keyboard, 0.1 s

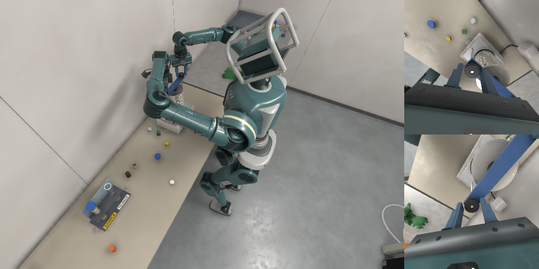R -86 785 999, -1 100 0, -92 -1 -39, 39. L -163 786 841, 0 100 -1, -6 1 100, 40. Base. Camera 1085, 3 81 59, 100 -4 0

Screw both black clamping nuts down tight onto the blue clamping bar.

R> q13 L> q13
